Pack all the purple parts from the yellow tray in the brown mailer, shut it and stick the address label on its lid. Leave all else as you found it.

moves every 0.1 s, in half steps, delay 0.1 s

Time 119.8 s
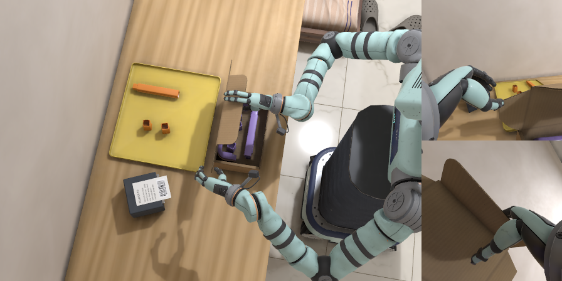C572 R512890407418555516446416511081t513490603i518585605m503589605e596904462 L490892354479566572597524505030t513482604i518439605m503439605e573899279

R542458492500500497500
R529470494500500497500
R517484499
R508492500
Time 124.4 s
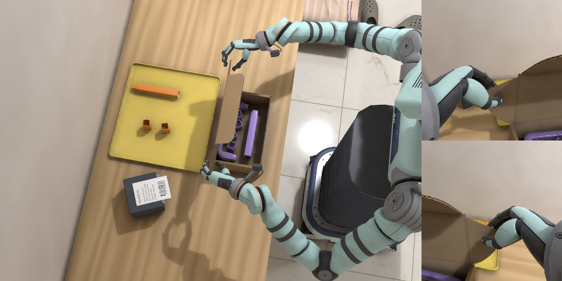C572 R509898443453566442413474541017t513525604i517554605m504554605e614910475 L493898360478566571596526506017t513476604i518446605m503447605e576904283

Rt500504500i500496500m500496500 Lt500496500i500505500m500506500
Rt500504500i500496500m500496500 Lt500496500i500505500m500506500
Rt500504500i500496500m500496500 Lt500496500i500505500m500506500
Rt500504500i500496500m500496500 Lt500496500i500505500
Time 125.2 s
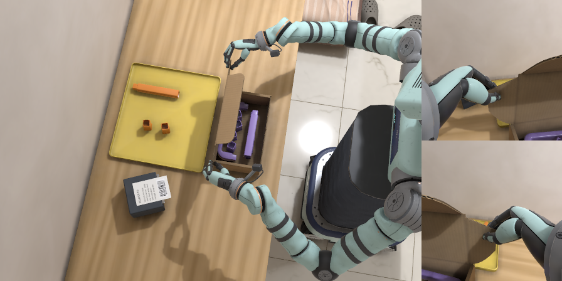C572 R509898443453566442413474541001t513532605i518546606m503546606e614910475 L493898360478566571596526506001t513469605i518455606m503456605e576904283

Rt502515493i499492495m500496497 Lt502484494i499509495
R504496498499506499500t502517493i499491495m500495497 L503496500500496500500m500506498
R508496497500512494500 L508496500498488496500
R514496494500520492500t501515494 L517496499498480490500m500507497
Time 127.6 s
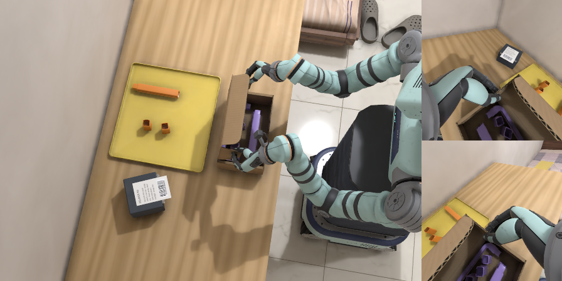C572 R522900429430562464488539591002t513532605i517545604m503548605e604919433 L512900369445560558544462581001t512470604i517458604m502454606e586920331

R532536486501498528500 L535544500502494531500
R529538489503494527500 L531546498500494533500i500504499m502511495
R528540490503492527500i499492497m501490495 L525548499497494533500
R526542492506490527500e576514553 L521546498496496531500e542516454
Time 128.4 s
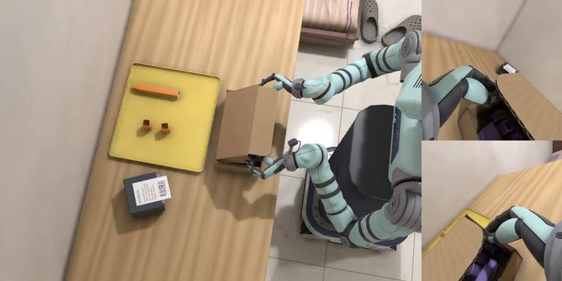C572 R534915426412532465471522593001t512533604i517545605m505548606e634928455 L523915366417528548547489588000t514468604i518457605m504456606e605930309

R507510498e518502500 Le514504502
R503504500500496500500e511502497 L501502501500500503500
Rt506517493 Li499506498
hold
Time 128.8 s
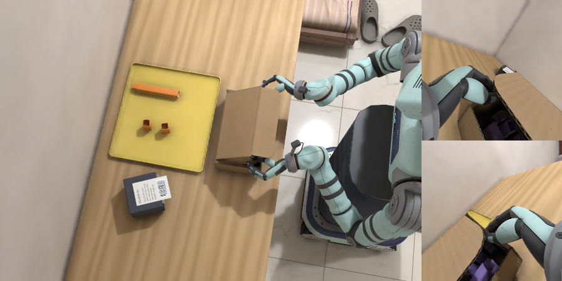C572 R535917426411529464468518593002t512532605i517545605m505548605e639929456 L523917366415524547547492588000t514468604i518457605m504456606e610931309

hold
R501498501500500500500
hold
R501498499
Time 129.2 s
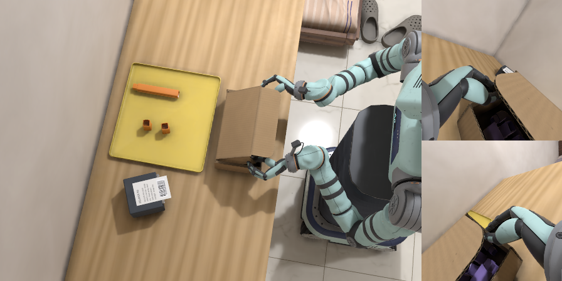C572 R535917426411529465469517593001t513533604i517545605m505548605e639929455 L523917366415523547547492588000t514468604i518457605m504456606e610931309

hold
Rt503510497i500495499m500494498 Lt500487495i500504498m500508496
R503500497497496497500t500502500i500499500m500499500e504500498 Lt499489496i500503499
Rt500499500i500501500m500501500e505502494 Lt499491497m500507497
R501500499t500499499i500501499m500502499 L501498501t499492497i500503499
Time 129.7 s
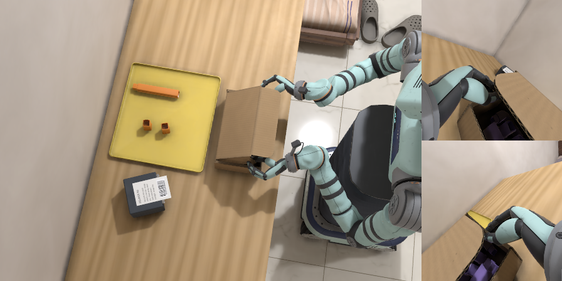C572 R535917426411529464468518593003t513531605i517546605m505548606e640929454 L523917366415524547547493588000t514468604i518457605m504456606e610931309

Rt500499499i500501499m500502499
Rt500498500i500502500m500503500 Lt499493497i500502499
Rt500492500i500508500m500507500 Lm500506496
Rt500487500i500515500m499512500 Lt499493498
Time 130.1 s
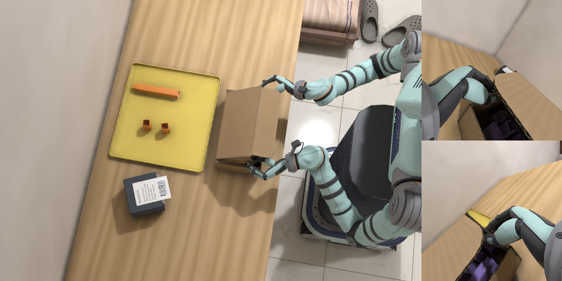C572 R535917426412530463468519593007t513530604i517549605m505551605e640929454 L523917366415524547547492588000t514469604i518457605m504456606e610931309

Rt500484500i500519500m499514500 Lm499506497
Rt500482500i500518500m499516500
Rt500482500i500516500m500518500
Rt500485500i500513500m500515500 Lm501505498
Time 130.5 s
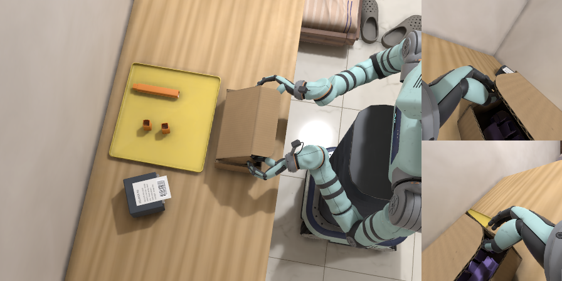C572 R535917426412530463467519593042t513513605i517568605m504566605e640929454 L523917366415524547547492588000t514469604i518457605m503456606e610931309

Rt500490500 Li499501500
hold
hold
hold
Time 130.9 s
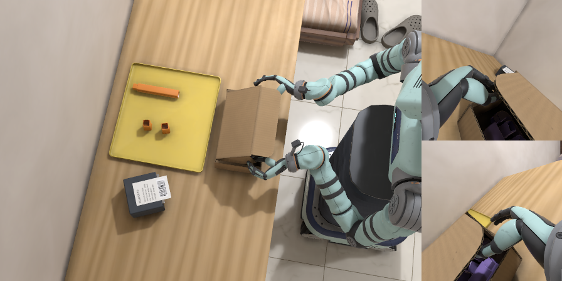C572 R535917426412529463467519593071t513497605i517581605m504581605e640929454 L524917366415524547547492588000t514469604i517456605m503456606e610931309

hold
Re502504491
R510494498e512508481
R527486494e530510470
R545480492501498501500e545510462
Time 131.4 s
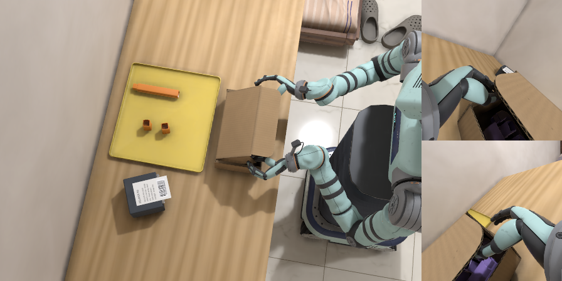C572 R536917426412530463467519593071t513497605i517581605m504581605e641930452 L523917366415524547547492588000t514469604i517456605m503456606e610931309

R556474489506496500500e552510458
R557466487510496498500e541506472
R550456486515492498500
R535450486521488498500
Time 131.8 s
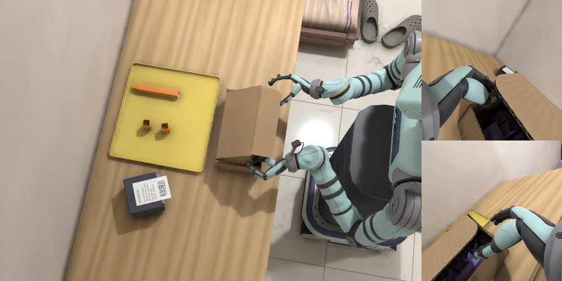C572 R548910423413533462465514593071t513497605i517581605m504581605e651932445 L524917366415524547547492588000t514469604i517456605m503456606e609931309

R508444485525484496500e458498511
R481440483529480494500e419494521
R458442481529478494500e398486518 Lt498494498i500502499m500506497
R445444480529478494500e393480508
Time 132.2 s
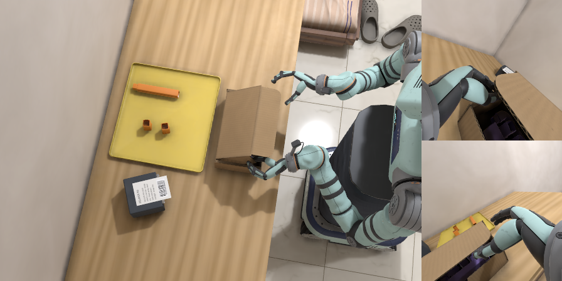C572 R548899420420544459453497588071t513497605i517581605m504581605e643931447 L523917366415524547547493588000t514469604i517456605m503456606e609931309

R443446473528476493500e395474500
R447448466525474493500e400466504
R457454461522472490500e407460510
R467464456521472489500e419456513
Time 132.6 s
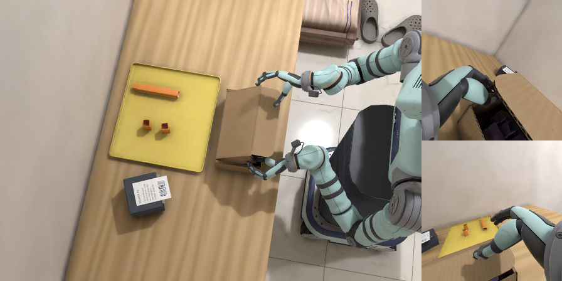C572 R536888413431557455436483575071t513497605i517581605m504581605e620925448 L523917366415524547547492588000t513469604i518456605m502456606e610931309

R481474453522472490500e435462503
R490482451524472489500e448470488
R497490449524474489500e452468494
R502496448525476487500e455462505
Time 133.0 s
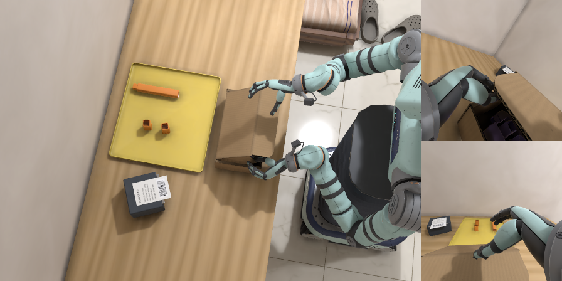C572 R532884402447571453420477556071t513497605i517581605m504581605e604917447 L523917366415524547547492588000t513469604i518456605m502456606e610931309

R504502447525476487500e459466495
R504506445525476490500e463470491
R503510446525474490500e464470492
R502512450524476489500e470472489
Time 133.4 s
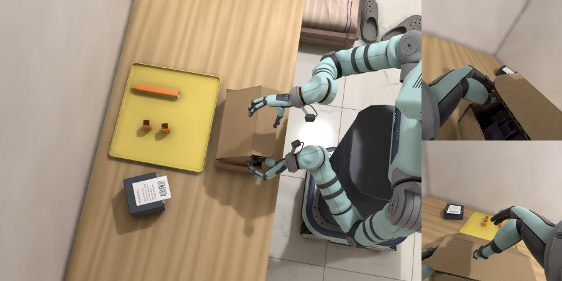C572 R533886390461583461410475536071t513497605i517581605m504581605e595910446 L523917366415524547547492588000t513469604i517456605m502456606e610931309

R504518460522478490500
R506522473518482492500
R508530485510490495500
R510534495504496498500
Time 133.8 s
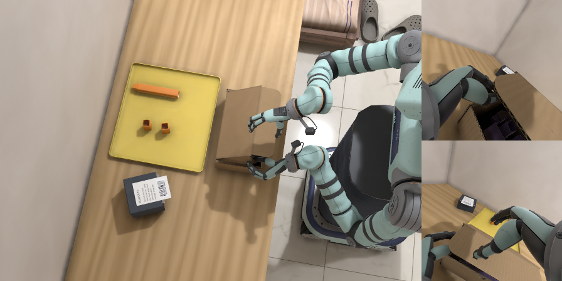C572 R533892382473591469404477518071t513497605i517581605m504581605e590905444 L523917366415524547547492588000t513469604i517456605m502456606e610931309

R510532501500498500500
R510524501
R507512501
R503504500
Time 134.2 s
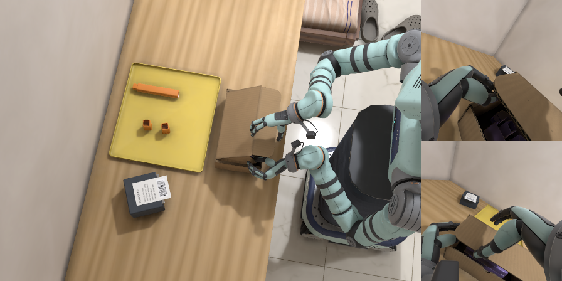C572 R535899382473591469404477517071t513497605i517581605m504581605e593908446 L523917366415524547547492588000t513469604i517456605m502456606e610931309

hold
hold
hold
R506506503501502501500 Lt499496499i500501500m501504498
R510514504502502504500 Lt500499500i500501500m500501500
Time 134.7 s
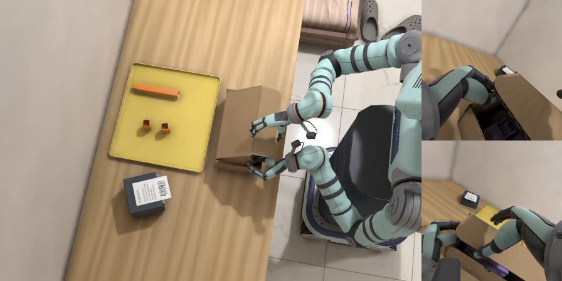C572 R535899382473591469404477517071t513497605i517581605m504581605e594909447 L523917366415524547547492588000t513469604i517456605m502456606e610931309

R507510504500502503500 Lt500501500i500499500m500499500
L506496500t500501500i500498500m500498500
L519490493t500502500i500497500m500498500
Rm499499500 L535484486500502500500t500503500i500497500m500498500
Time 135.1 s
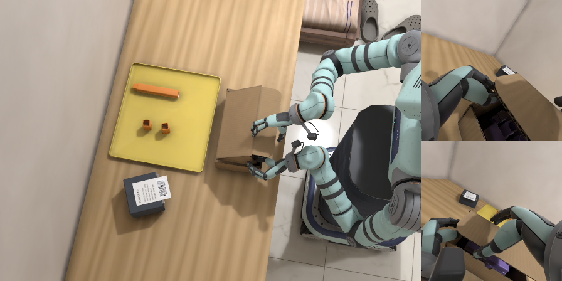C572 R536901383471591470405476518072t513497605i517581605m504582605e596910448 L524917366415524547547492588003t513471605i518455605m502455607e610931309

Rm499498501 L536484484497506500500t500507500i500492500m500491499e529502480
L528488484494512500500t500514499i500487500m500486499e528500475
L513498485490522502500t500516499i500483500m501483499e519496458
Rm499497500 L501508484487530502500t500517500i500482500m501483500e507492442
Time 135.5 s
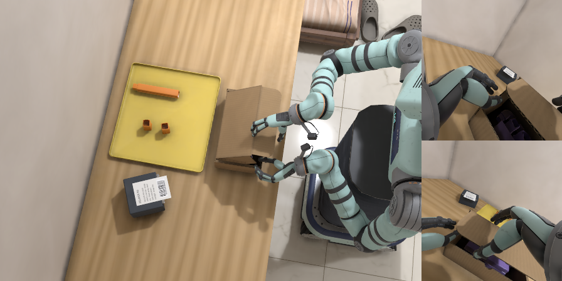C572 R536901383471591470405476518072t513497605i517581605m504583605e596910448 L531915363418525551551494586019t513478605i518447605m502446606e616931305

L494512486487532502500t500517500i500482500m501483500e503486438
L489512485487532502500t500515501i500482500m500482500e500482441
Rm499497500 L488510486486534501500t500514499m500484499e490478437
L487508488487534499500t500508499i500493500
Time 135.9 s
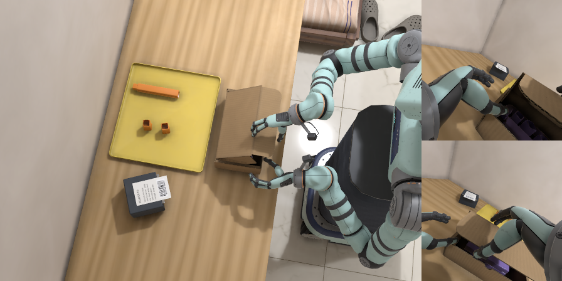C572 R536901383471591470405476518072t513497605i517581605m503582605e596910448 L530918360431530566570503571063t513500605i518424606m503424606e618929292

Rm500497500 L484502488489534501500i500495500
L484498488490536499500t500501500m500499500
L484494491489536498500
L484488491489534498500e434422430
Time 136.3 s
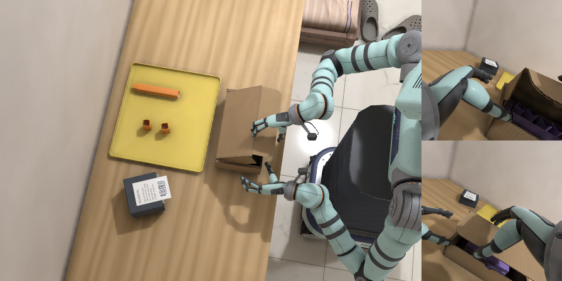C572 R536902383471591470405476518071t513497605i517581605m503581605e596910448 L527919358451537579587508550081t512508604i518414605m503414605e609920275

L483484492489534498500
L481484491489536498500
L480486493489536498500
Rm500498501 L478490494487534499500
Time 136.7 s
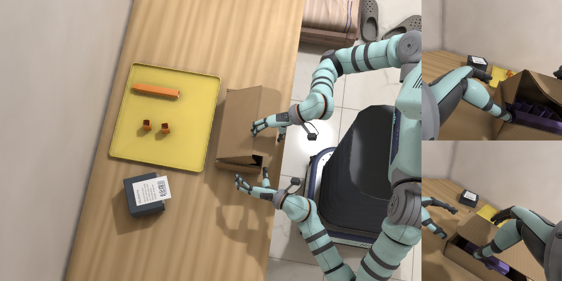C572 R536902383471591470405476518071t513497605i517581605m503581605e596910448 L523918357474544586597510524080t512507604i518414605m503415605e595902262

L474494496487534499500
L470498497487534502500
L463504499487534502500
L458508502486534501500
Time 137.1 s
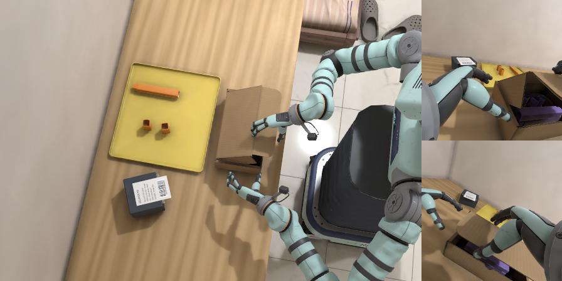C572 R536901383471591471405476518072t513497605i517581605m503581606e596910448 L518917356497552585599511497080t512507604i518414605m503415605e583882258

Rm500497500 L451514507486534501500
L447520508486534501500e416422569
L445522513484534499500e425446583
L446524518484534499500e431470594
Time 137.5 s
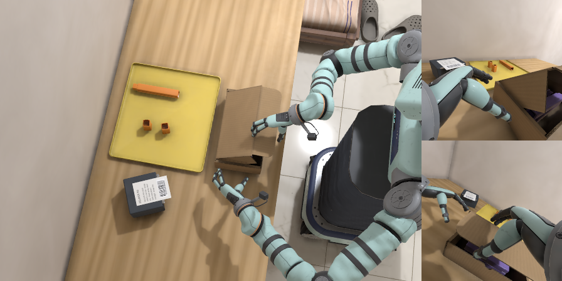C572 R536902383471591471405476518071t513497605i517581605m503581605e596910448 L507921356518560578595511470080t512507604i518414605m503415605e565864268

L450526522484534499500e440492602
L459528528484532499500
R506502500499500504500 L478522534484530499500
R511508499500500508500m500499500 L496516537486528501500
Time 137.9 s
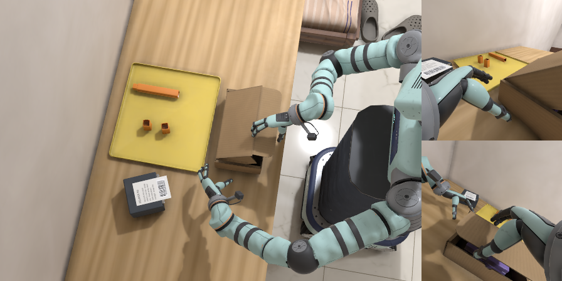C572 R536902383471591471405476518071t513497605i517581605m503580605e596910448 L496928360537567564584505446080t512507604i518414605m503415605e552862289

R513510501502500510500 L514508535489520501500
R511512499502500510500 L527500527494510500500
R510510498502500507500m500498500 L528498520497504500500
R510508498500500506500 L522496514
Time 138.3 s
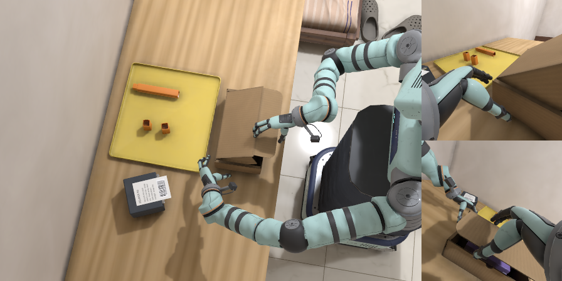C572 R537904383465589472407469518072t513497605i517581605m504582605e598912450 L498931367547572552574500433080t512507604i518414605m503415605e549863300

R506506500 L515496508
R504502501501500501500 L509498505
L506498503
Rm500497500
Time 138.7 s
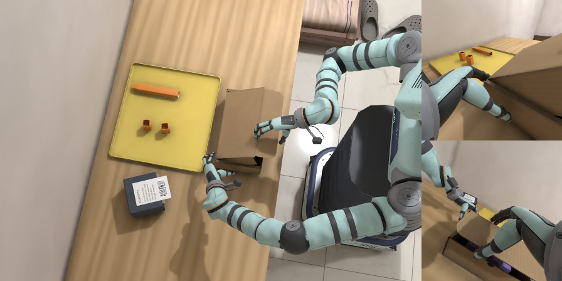C572 R538906382462588472408466517072t513497605i517581605m504582605e599912451 L501931369547572551574500432080t512507604i518414605m503415605e549861299

hold
hold
R492508503500500506500t500498500i500502501m500499501e497488519
R485516505501498511500
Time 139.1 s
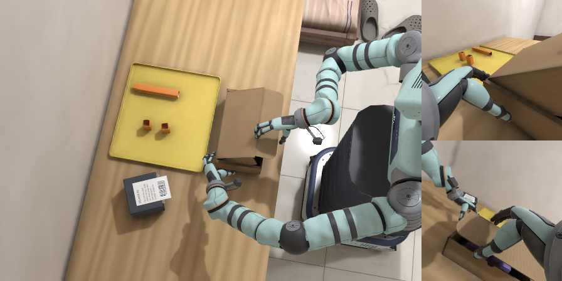C572 R538906382462588473408466517072t513497605i517581605m504582605e599912451 L501931369547572551574500432080t512507604i518414605m503415605e549861299

R485518505502498515500t500499500i500501500m499500501
R488518505502500518500
R486518504502500518500t500504501
R483518504502500515500t499508502i500498501m500497500
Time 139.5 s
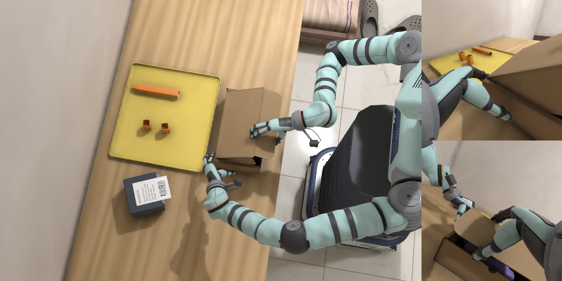C572 R534910383451583474413453516077t513494604i517583606m503584606e600910457 L501931369547572551574500432080t512507604i518414605m503415605e549861299

R479518505i500497501m500496500
R475518507500500497500
R472518507498500487500t501509502e483484504 Li501503501
R469518507496500483500 Li502504501
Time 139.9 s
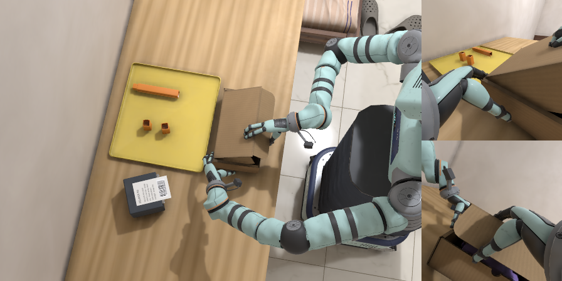C572 R530914384448581474415450515081t511492604i518585605m504587605e600909459 L501931369547572551574500433081t512507604i516411604m503415605e549861299

R466516507496500478500t502511502m499493501 Li502505501
R469516507494500473500t502512502i499494501m499492501 Li502505501
R476514505496500475500t501513502m499491501 Li502506501
R482512505498500479500 Li502506502
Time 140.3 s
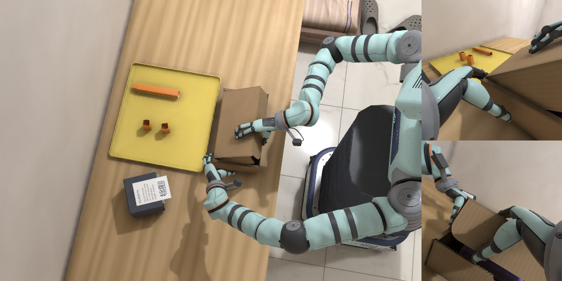C572 R523917385460587472408463516081t512493604i518586605m505588604e596906459 L501931369547572551574500433081t512507604i517412604m503415605e549861299

R486512504496502480500t501510502i499493502m499491501
R493512502496502478500i499493502 Li502507502
R500510500495500476500t502506501i499495501m498493501e486488495 Li501507502
R504510501496500478500i499498500 Li501508502
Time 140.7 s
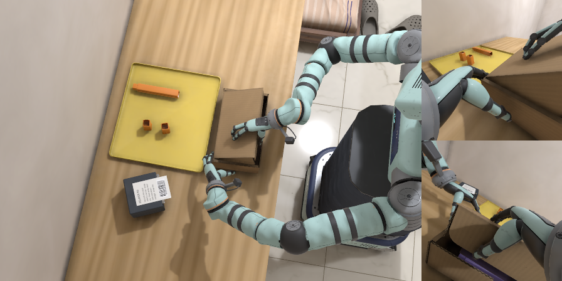C572 R521918385471591470405476518074t513497605i518581606m505585604e593904457 L501931369547572551574500433081t512507604i518413604m503415605e549861299

R510510501498500479500
R513510498498500485500t499506501i500499500m499495501
R510508498498500490500 Li501508502
R507506501498500493500i500499501
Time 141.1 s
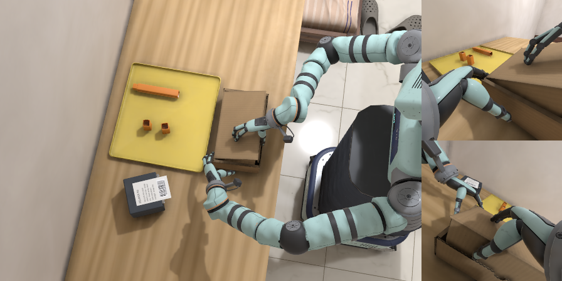C572 R523920385481593469403486518077t513496605i517582606m505588604e592903457 L501931369547572551574500433080t512507604i518414605m503415605e549861299

Li501507502
R503504500t500507502i500497501
Rt500511502i500495501m498490502
Rt500512502i500494501 Li501506502
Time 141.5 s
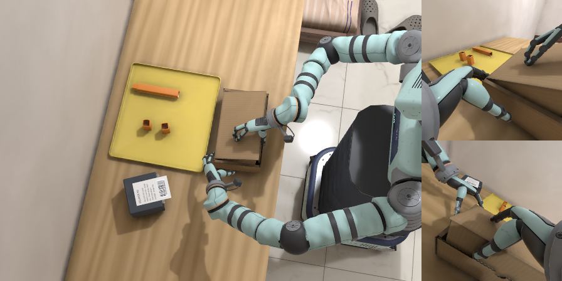C572 R524920385481593468403486518077t512495605i518582606m505589604e592903457 L501931369547572551574500433080t512507604i518415605m503415605e549861299

R503504500500500494500t501513502m498489502
R511506499499500489500t500508501i500497500m498491501
R521510498498500485500t500501500i500501499m498494501
R525514496496500483500t501496499i500503499m498495501 Li501504501
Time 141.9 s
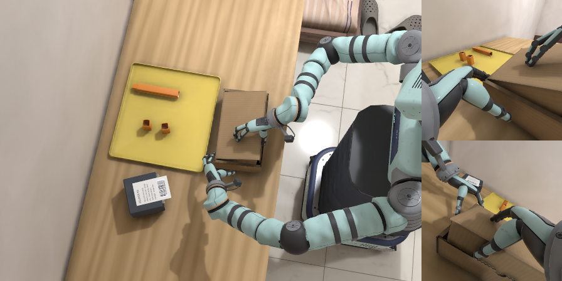C572 R525920385484593468402489518076t512498605i518582606m506590604e592903457 L501931369547572551574500433078t512507604i518418606m503415605e549861299

R524514495496500483500t501495499 Li500501500
R520514496496500486500t501495499m498494502 Li499496499
R513514498497500489500t500498500m498493502 Li499494498
R507510498500500492500m498492502
